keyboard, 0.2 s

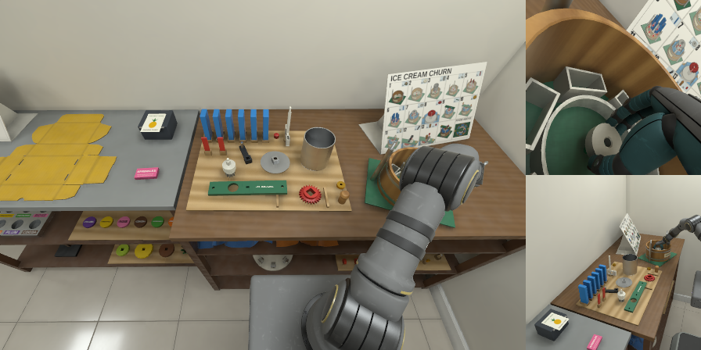R 516 646 473, 1 100 2, 16 -2 99, 33, tips 13 17 104, 17 62 105, 4 63 105. Base. Head 0 52. Camera 1542, 0 79 61, 100 0 0

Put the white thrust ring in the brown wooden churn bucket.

> f3 x15
